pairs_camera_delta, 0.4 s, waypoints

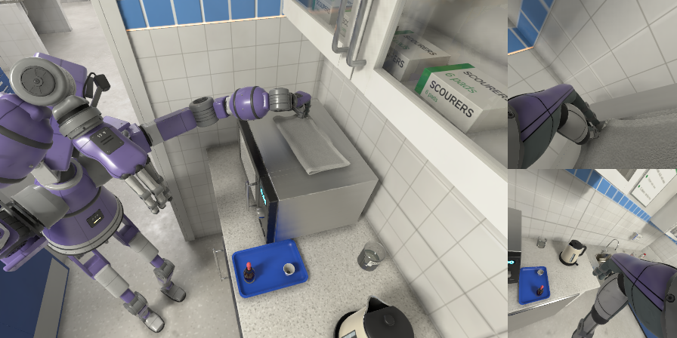R -216 33 518, 0 68 73, 86 37 -35, 96, tips 15 -12 123, 21 106 124, 4 106 125, -13 107 122. L 204 -223 1081, 24 42 88, -58 78 -22, 1, tips 13 -38 124, 20 -54 126, 3 -54 126, -13 -51 122. Camera 1857, 0 -68 -73

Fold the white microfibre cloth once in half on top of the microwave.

R: position x=+0 y=+0 z=+0 | L: position x=+0 y=+0 z=+0 grip=+30 thumb thumb_x=+3 thumb_y=+15 thumb_z=+0 index index_x=+1 index_y=-14 index_z=-1 middle middle_x=+1 middle_y=-14 middle_z=-1 ring ring_x=+0 ring_y=-16 ring_z=-1
